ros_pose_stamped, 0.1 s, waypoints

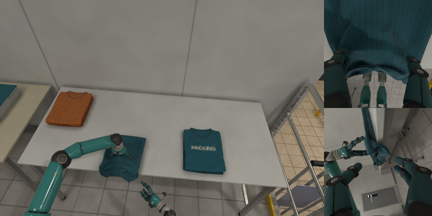R 440 -182 18, 64 76 -11, -18 1 -98, 74, tips 0 -46 146, 12 45 146, -12 45 147. L 605 -11 65, 6 0 -100, 1 -100 0, 126, tips 0 75 145, 12 -74 146, -12 -74 146. Base. Camera -55 -301 1332, 67 4 -74, 10 -99 4
right_pose: {position: {x: 0.4399, y: -0.1824, z: 0.0176}, orientation: {x: -0.681, y: 0.306, z: -0.183, w: 0.640}}
right_gripper: {position: 0.0740}
right_thumb: {thumb_x: 0.0000, thumb_y: -0.0462, thumb_z: 0.1457}
right_index: {index_x: 0.0115, index_y: 0.0450, index_z: 0.1465}
right_middle: {middle_x: -0.0115, middle_y: 0.0449, middle_z: 0.1466}
left_pose: {position: {x: 0.6052, y: -0.0108, z: 0.0646}, orientation: {x: 1.000, y: 0.003, z: 0.028, w: 0.002}}
left_gripper: {position: 0.1261}
left_thumb: {thumb_x: 0.0000, thumb_y: 0.0750, thumb_z: 0.1454}
left_index: {index_x: 0.0115, index_y: -0.0743, index_z: 0.1463}
left_middle: {middle_x: -0.0115, middle_y: -0.0744, middle_z: 0.1463}
base: {forward: 0.0000, left: 0.0000, turn_left: 0.000}

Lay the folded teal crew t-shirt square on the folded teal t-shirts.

right_pose: {position: {x: 0.4397, y: -0.1821, z: 0.0179}, orientation: {x: -0.681, y: 0.306, z: -0.183, w: 0.640}}
right_gripper: {position: 0.0738}
right_thumb: {thumb_x: 0.0000, thumb_y: -0.0465, thumb_z: 0.1457}
right_index: {index_x: 0.0115, index_y: 0.0454, index_z: 0.1465}
right_middle: {middle_x: -0.0115, middle_y: 0.0453, middle_z: 0.1466}
left_pose: {position: {x: 0.6052, y: -0.0109, z: 0.0536}, orientation: {x: 1.000, y: 0.003, z: 0.028, w: 0.002}}
left_thumb: {thumb_x: 0.0000, thumb_y: 0.0752, thumb_z: 0.1451}
left_index: {index_x: 0.0115, index_y: -0.0742, index_z: 0.1463}
left_middle: {middle_x: -0.0115, middle_y: -0.0743, middle_z: 0.1464}
base: {forward: -0.0001, left: 0.0000, turn_left: 0.000}
